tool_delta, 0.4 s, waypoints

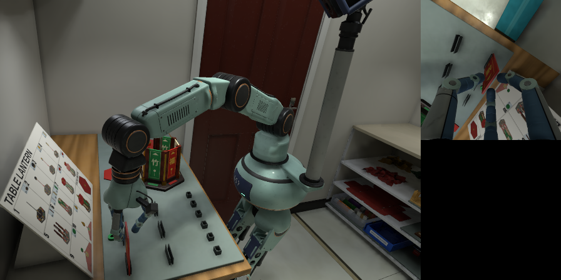R -146 485 500, 0 100 -1, -93 -1 -37, 27, tips 0 -21 147, 18 11 147, -19 11 146. Base. Camera 626, 5 40 91, 99 -13 0

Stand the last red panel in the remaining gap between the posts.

R500500499500500500490t500505500i496497500m504498500 B500500500
